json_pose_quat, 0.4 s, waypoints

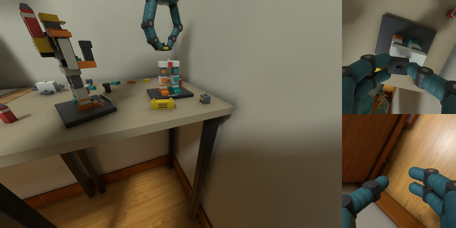R -127 -243 275, -62 -1 -78, 52 74 -42, 25, tips 0 -22 145, 12 21 147, -12 21 147. L 563 -1 931, 0 0 -100, 52 -85 0, 19, tips 0 18 144, 12 -18 146, -12 -18 145. Base. Head -3 29. Camera 184 -4 918, 87 -4 -49, -4 -100 0
{"right": {"position": [-0.127, -0.243, 0.275], "rotation": [0.308, -0.337, -0.881, 0.122], "gripper": 0.025, "thumb": [0.000, -0.022, 0.145], "index": [0.012, 0.021, 0.147], "middle": [-0.012, 0.021, 0.147]}, "left": {"position": [0.563, -0.001, 0.931], "rotation": [0.000, 0.963, 0.270, -0.002], "gripper": 0.019, "thumb": [0.000, 0.018, 0.144], "index": [0.012, -0.018, 0.146], "middle": [-0.012, -0.018, 0.145]}, "base": [0.000, 0.000, 0.000], "head": [-0.045, 0.513]}

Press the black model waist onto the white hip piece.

{"right": {"gripper": 0.026, "thumb": [0.000, -0.021, 0.146]}, "left": {"position": [0.568, -0.016, 0.918], "rotation": [0.000, 0.983, 0.183, 0.001], "gripper": 0.004, "thumb": [0.000, 0.002, 0.138], "index": [0.012, -0.005, 0.142], "middle": [-0.012, -0.005, 0.141]}}
